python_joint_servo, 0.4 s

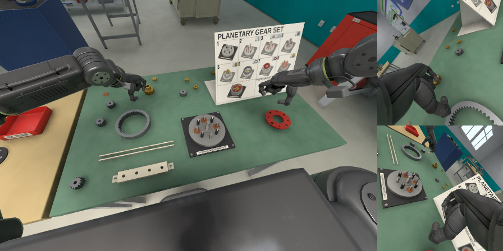R joints 89 106 -73 132 106 -65 -9, 353 -342 181, 1 0 -100, 82 58 0, 26, tips 14 13 90, 13 66 92, 5 37 62, -8 34 55, -18 33 49. L joints 93 44 -93 108 70 -59 39, 541 93 115, -1 0 -100, -85 52 1, 24, tips 13 -14 91, 14 -65 92, 5 -36 62, -8 -34 55, -18 -33 50. Torso joints 644. Base. Head -13 57. Camera 121 -16 481, 53 -12 -84, -22 -98 0
right.servo_j([1.559, 1.849, -1.279, 2.307, 1.850, -1.130, -0.149])
right.gripper.move(0.026)
right.move_thumb(0.014, 0.013, 0.090)
right.move_index(0.013, 0.066, 0.092)
right.move_middle(0.005, 0.037, 0.062)
right.move_ring(-0.008, 0.034, 0.055)
right.move_little(-0.018, 0.033, 0.049)
left.servo_j([1.630, 0.773, -1.615, 1.889, 1.228, -1.027, 0.680])
left.gripper.move(0.024)
left.move_thumb(0.013, -0.014, 0.091)
left.move_index(0.014, -0.065, 0.092)
left.move_middle(0.005, -0.036, 0.062)
left.move_ring(-0.008, -0.034, 0.055)
left.move_little(-0.018, -0.033, 0.050)
torso.move(0.644)
base.move(0.000, 0.000, 0.000)
head.move(-0.218, 0.993)

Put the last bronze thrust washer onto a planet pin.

right.servo_j([1.558, 1.849, -1.281, 2.308, 1.848, -1.128, -0.150])
right.move_middle(0.005, 0.037, 0.061)
left.servo_j([1.623, 0.816, -1.619, 1.625, 1.268, -0.996, 0.583])
left.move_index(0.013, -0.065, 0.092)
left.move_middle(0.005, -0.036, 0.063)
left.move_ring(-0.008, -0.034, 0.054)
left.move_little(-0.017, -0.033, 0.050)
head.move(-0.215, 0.992)
